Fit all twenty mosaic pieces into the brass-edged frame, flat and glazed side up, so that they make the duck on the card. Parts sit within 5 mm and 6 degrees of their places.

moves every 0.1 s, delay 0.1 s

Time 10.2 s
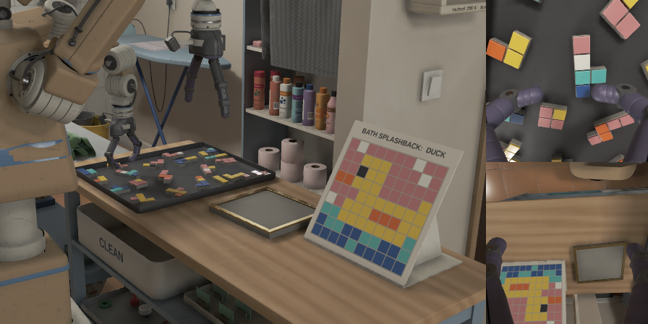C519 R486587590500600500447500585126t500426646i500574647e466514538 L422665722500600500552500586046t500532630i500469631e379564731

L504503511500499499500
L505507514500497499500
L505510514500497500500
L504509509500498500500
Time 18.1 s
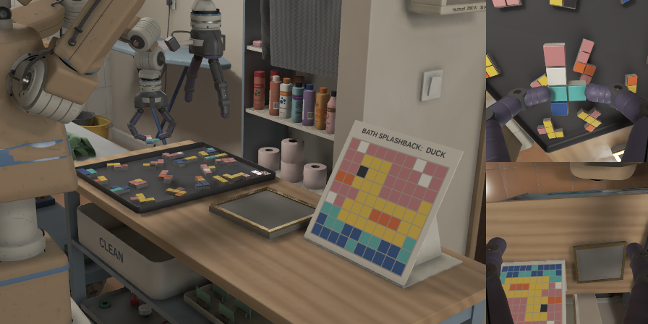C519 R486587590500600500447500585126t500426646i500574647e466514538 L442647724500600500598500521032t500525630i500476631e392554721

B501498486
B502495473
B502493459
B502491448
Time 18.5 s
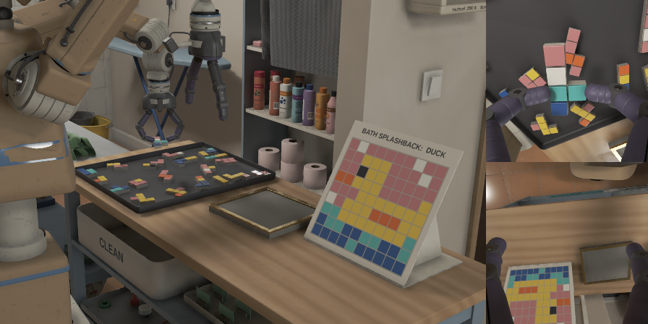C519 R487587583500600500452500588126t500426646i500574647e464514533 L451647720500600500599500516032t500525630i500476631e398554719

B502489438
B503488432
B503487428
B503488430
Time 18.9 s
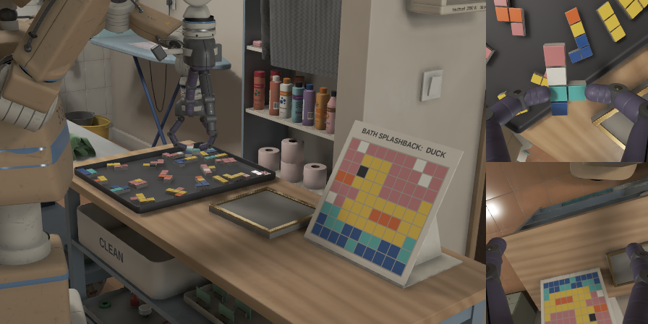C519 R484587558500600500470500595126t500426646i500574647e453514515 L476647699500600500600500496032t500525630i500476631e422554711

B503488432
B502489438
B502491449
B502493461
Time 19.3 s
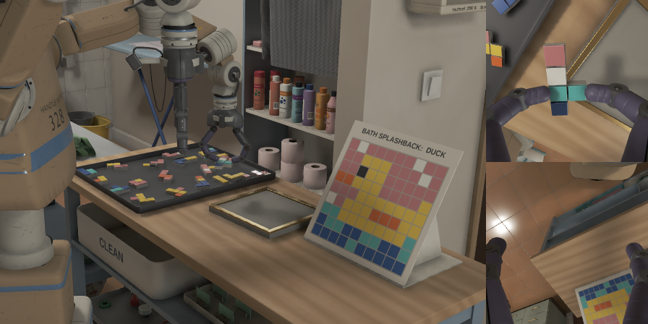C519 R477587535500600500490500599126t500426646i500574647e437514498 L496647674500600501597500476032t500525630i500476631e447554696

B501496474
B500498488
hold
hold
